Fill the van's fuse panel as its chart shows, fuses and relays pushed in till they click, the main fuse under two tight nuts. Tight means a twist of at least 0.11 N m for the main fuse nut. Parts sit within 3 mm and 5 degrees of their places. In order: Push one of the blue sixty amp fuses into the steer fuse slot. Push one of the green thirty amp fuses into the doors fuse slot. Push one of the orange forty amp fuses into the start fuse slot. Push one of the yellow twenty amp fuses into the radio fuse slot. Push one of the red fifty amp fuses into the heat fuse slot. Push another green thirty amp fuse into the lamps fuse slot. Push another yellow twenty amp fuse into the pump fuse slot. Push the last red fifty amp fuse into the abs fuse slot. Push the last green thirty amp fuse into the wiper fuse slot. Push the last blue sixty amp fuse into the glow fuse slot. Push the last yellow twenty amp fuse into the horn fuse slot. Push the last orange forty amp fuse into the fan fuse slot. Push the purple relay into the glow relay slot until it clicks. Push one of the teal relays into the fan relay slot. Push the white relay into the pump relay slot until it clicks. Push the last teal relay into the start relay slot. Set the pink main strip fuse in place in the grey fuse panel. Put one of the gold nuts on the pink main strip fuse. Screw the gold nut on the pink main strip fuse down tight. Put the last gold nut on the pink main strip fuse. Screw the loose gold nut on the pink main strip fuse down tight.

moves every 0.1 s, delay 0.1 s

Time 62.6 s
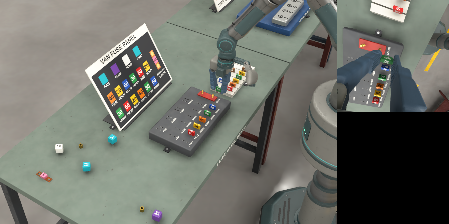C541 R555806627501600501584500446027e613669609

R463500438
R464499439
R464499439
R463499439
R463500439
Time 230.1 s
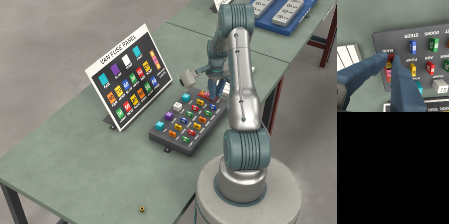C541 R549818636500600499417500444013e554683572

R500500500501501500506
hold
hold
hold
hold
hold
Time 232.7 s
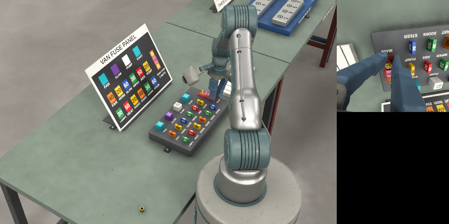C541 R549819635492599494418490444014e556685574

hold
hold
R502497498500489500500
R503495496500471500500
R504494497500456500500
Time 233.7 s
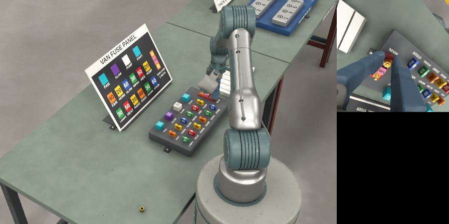C541 R551818636499599490488490401020e555686575

R501499500500494500500
hold
R498499498500511500500
R497499497500529500500
R495499496500545500500
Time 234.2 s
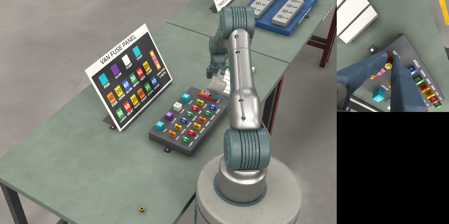C541 R552819636500599489498489401014e555687575

R494499497501551500500
R494499498501552500500
R494499499500551501500
R495499500500541501506
R497499500500523501500
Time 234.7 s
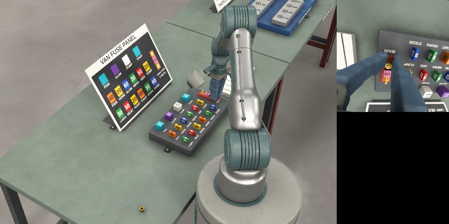C541 R550819635492599493425489435014e556685574

hold
hold
R502497498501490500500
R503495497501471500500
R504494496500456500500
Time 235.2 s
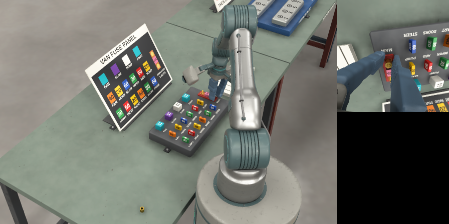C541 R549819636492599494420489441020e556685574

R505496498500450500500
R506500500500450500500
R507503504500450499500
R505503504500460499492
R503501502500479500500
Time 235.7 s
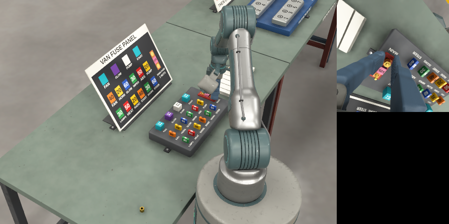C541 R551818636498599490488490401020e555686575

R501499500500494500500
hold
R499499498500511500500
R497499497500529500500
R495499496500544500500
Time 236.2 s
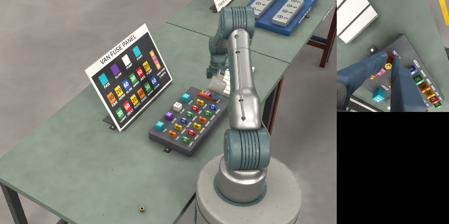C541 R552819636500599489498489401014e555687575

R494499497500550500500
R494499498501552501500
R494499499501552501500
R495499500500541500506
R497499500500522500500
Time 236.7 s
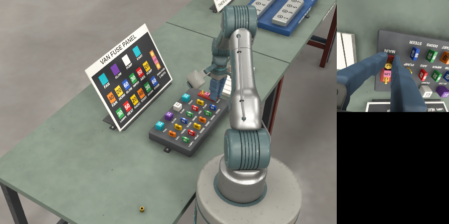C541 R550819635493599493430490429014e556685574

hold
hold
R502497498500490501500
R503495497500471500500
R504495497500456500500
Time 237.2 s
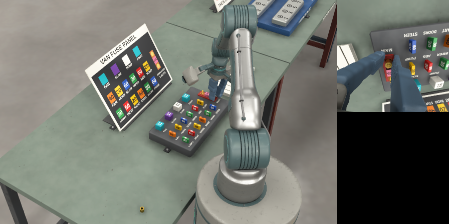C541 R549819635492599493423489437020e556685574

R505496498500450500500
R506499500500450500500
R507502503500450500500
R505503504500460500489
R503502502500479499500
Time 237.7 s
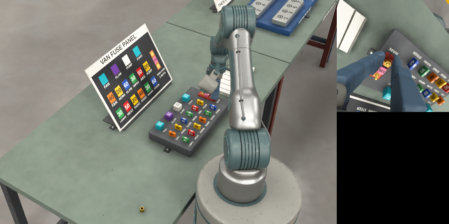C541 R551818636498599490488490401020e555686575

hold
R499499499500500500500
hold
hold
R498499497500511500500
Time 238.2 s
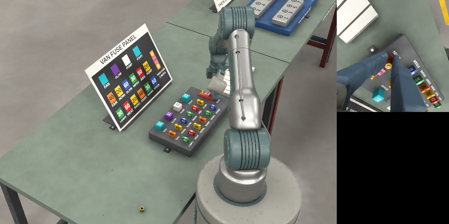C541 R552819637501599489507489401014e555687575

R497499496500529500500
R495499496500545500500
R494499496500551500500
R494499498501551501500
R493499499501551501500
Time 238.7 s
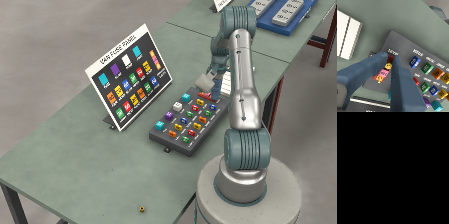C541 R551819636496599490458489410014e556686575

R494499500501541501500
R497499500500523501500
hold
hold
R499499500500501500510
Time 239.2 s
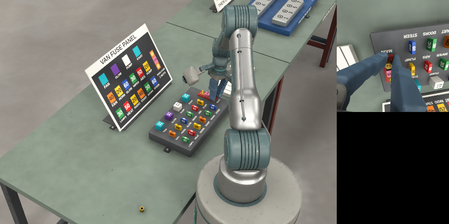C541 R549819635491599494418489444013e557685574

R499499500500501500506
hold
hold
R501499499500497500500
R502497498500481500500
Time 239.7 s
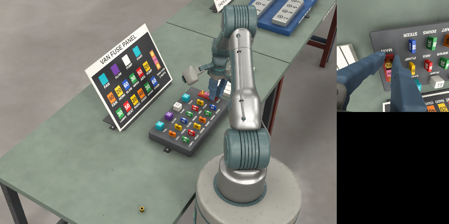C541 R549819636492599494418489444020e556685574

R503495496500463500500
R505495497500452500500
R506497499500449500500
R507501502500449500500
R506503504500453500490
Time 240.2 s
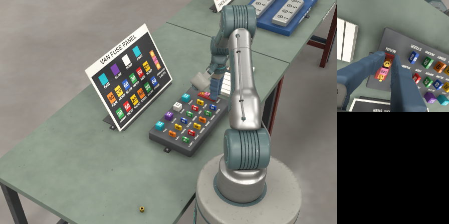C541 R551818635497599490472489405020e555686574

R504502503500470500500
R502500501500488500500
hold
R500499498500504500500
R498499497500523500495
